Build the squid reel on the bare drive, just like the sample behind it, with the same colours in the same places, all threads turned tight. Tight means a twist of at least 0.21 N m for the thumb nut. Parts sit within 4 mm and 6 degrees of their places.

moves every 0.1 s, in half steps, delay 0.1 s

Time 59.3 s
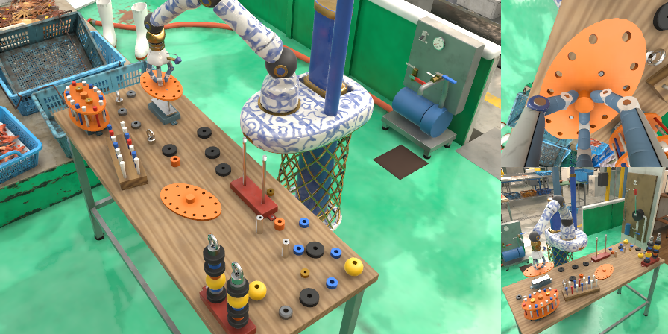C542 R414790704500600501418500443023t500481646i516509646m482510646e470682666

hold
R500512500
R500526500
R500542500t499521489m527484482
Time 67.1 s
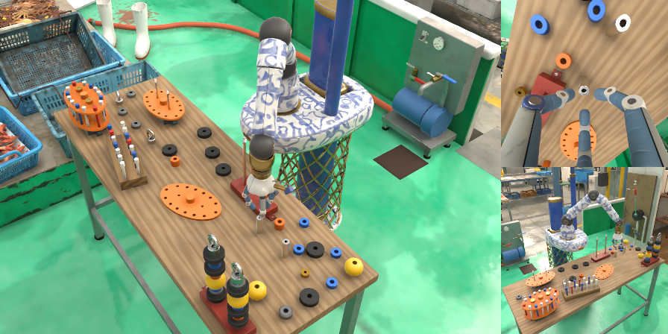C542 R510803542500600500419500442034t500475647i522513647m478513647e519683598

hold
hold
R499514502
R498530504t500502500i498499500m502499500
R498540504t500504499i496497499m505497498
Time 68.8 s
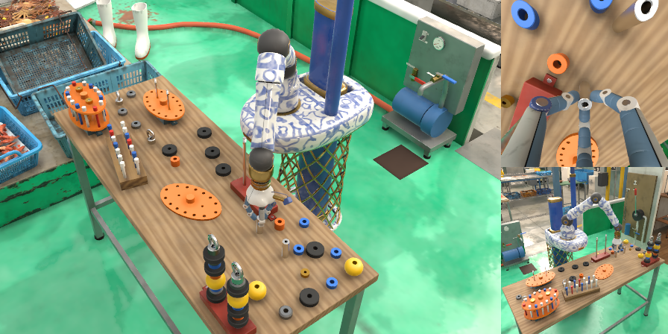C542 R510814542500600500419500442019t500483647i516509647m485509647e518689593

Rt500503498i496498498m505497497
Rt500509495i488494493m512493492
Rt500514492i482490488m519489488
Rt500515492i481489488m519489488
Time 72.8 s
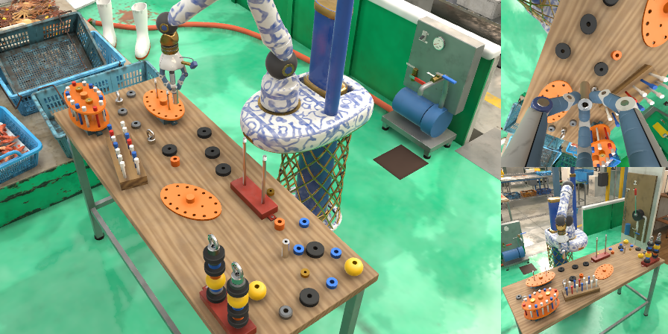C542 R433768661501600499419501442015t500485646i514508646m487508646e501663649

R446498601
R448498602
R446500601
R446500601
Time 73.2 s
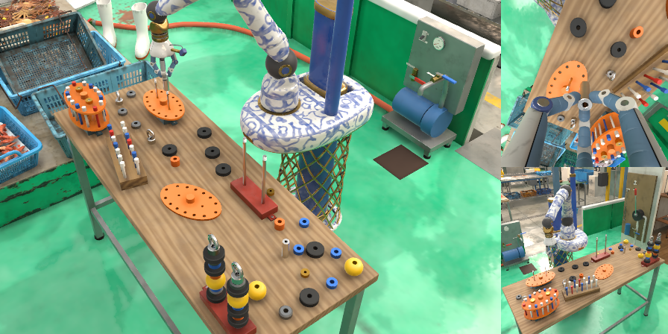C542 R422768682501600500419501442015t500485646i514508646m487508646e489668653

R447500599
R447500599m518490490
R450500596
R453504589
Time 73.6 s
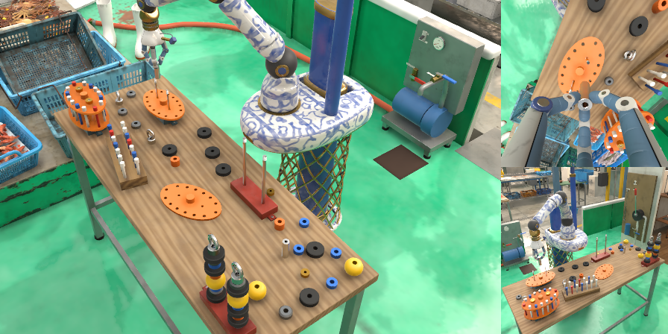C542 R411768703502600500418501442015t500485646i514508646m487508646e475676662

R466514564
R480522537e475532518
R490516513
R497506503
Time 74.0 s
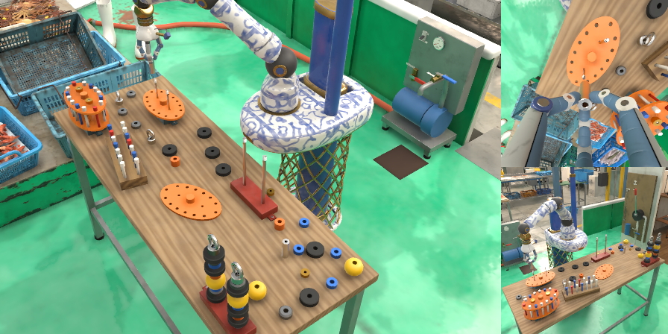C542 R404771715501600500418501442015t500485646i514508646m487508646e467686670

hold
hold
R500500500
hold
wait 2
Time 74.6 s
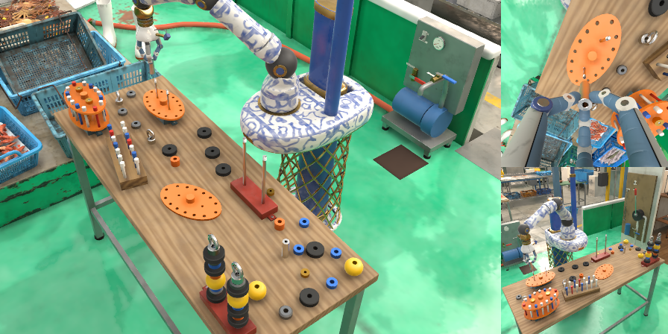C542 R404771716501600500418501442015t500485646i514508646m487508646e467686670

R507512499
R512524497499500502500
R510528498
R507528499
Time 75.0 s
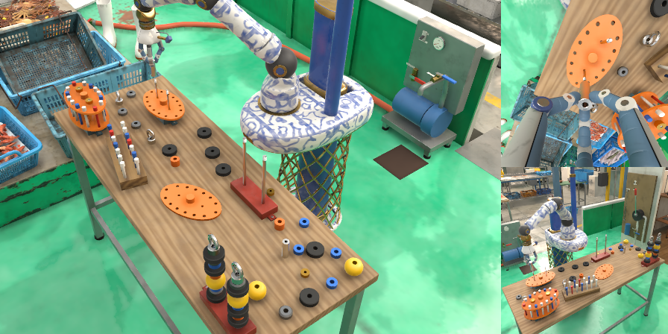C542 R406775715500600500418500442015t500485646i514508646m487508646e467686670

R503532499
R500538500
R500552500
R502568501
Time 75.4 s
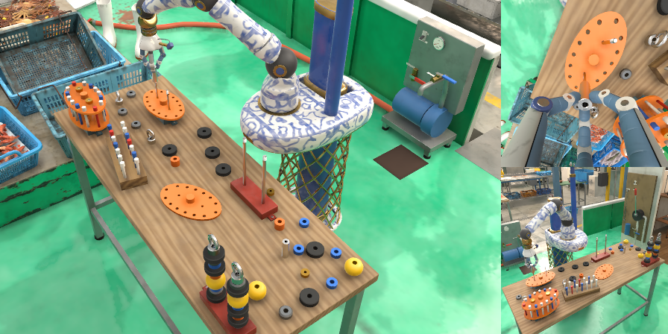C542 R406782715500600500418500442015t500485646i514508646m487508646e466687670

R502574501
R500572500
R500558500
R500542500
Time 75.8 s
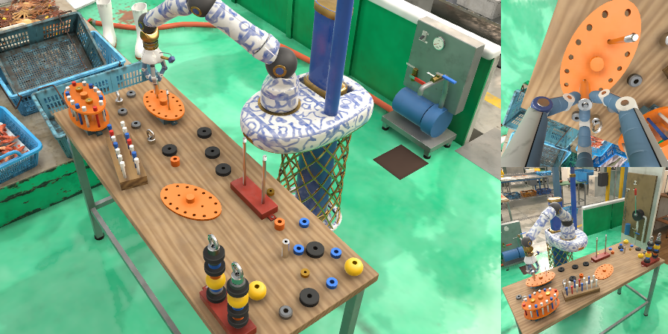C542 R406797715500600499418500442015t500485646i514508646m487508646e461693672

R502522501
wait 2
Rt500510495i486491492m513492492
Rt500504499i495497498m505497498
Rt500499500i501500500m499500500
Rt500499500i501501500m499501500
Rt500498500i501501500m499501500
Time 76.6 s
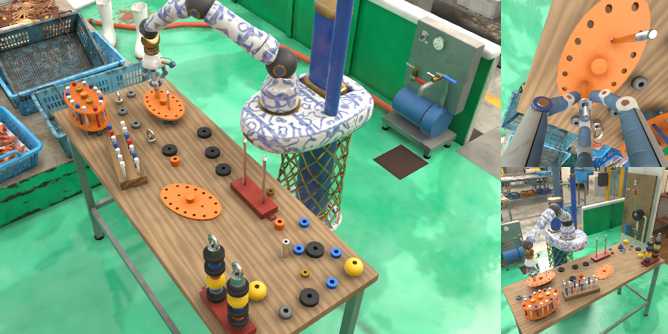C542 R406801715500600499418500442018t500484646i516509647m486509647e460696673

Rt500498500i501501500m498501500
Rt500494500i505502500m494503500
Ri505503500
Rt500495500i503502500
hold
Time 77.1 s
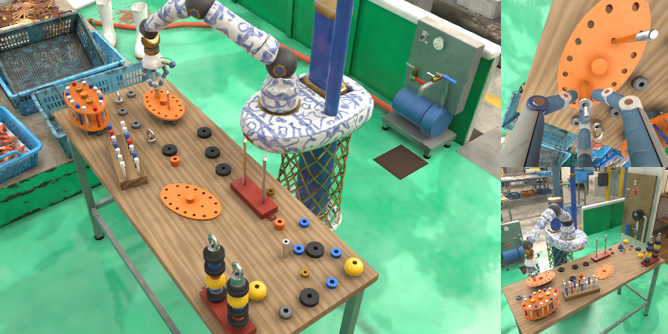C542 R406801715500600499418500442028t500479646i520511647m481511647e460696673

hold
hold
R500482500
R501460498
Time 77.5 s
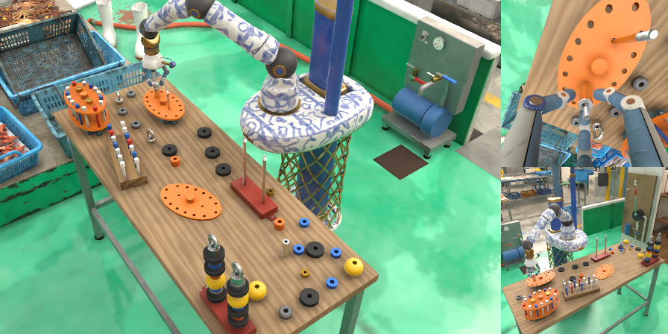C542 R406801715500600499418500442032t500476646i521512647m479512647e460696673

R502430494
R505416487t500499500i501500500m499500500
R520426458e534448460
R537450429
